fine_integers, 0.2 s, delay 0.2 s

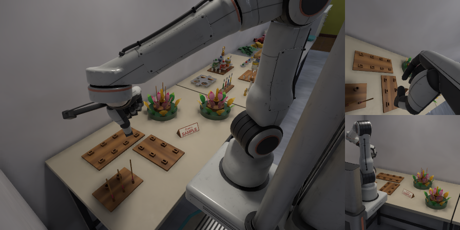R 417 210 287, 0 -21 -98, 85 -52 12, 9, tips 24 45 154, 25 89 156, 9 61 105, -14 57 94, -31 56 84. Base. Camera -41 508 698, 53 -62 -57, -76 -65 -1
41685,21008,28685,25791,14312,-1466,886,2447,4479,15441,2483,8862,15626,915,6128,10542,-1378,5736,9364,-3055,5588,8447,0,0,0

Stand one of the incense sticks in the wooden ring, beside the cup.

40952,22655,20579,26080,14095,-1719,902,2451,4460,15423,2491,8862,15644,908,6147,10574,-1379,5737,9372,-3034,5588,8456,-4,0,1
